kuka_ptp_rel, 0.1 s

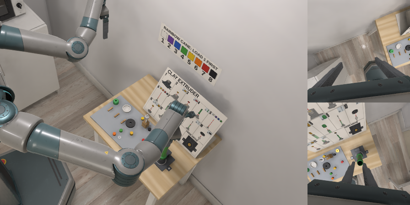R joints 80 50 -90 79 -95 81 -132, 675 -417 212, 0 0 -100, -32 -95 0, 30. L joints 66 -23 51 87 -64 -116 -50, 676 307 310, 0 0 -100, 0 -100 0, 128. Torso joints 805. Base. Camera 146 -857 1434, 39 44 -81, 85 -51 13

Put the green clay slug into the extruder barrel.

R: PTP_REL {A1 -0.22, A2 -0.34, A3 -0.07, A4 2.91, A5 -0.54, A6 0.09, A7 3.29}
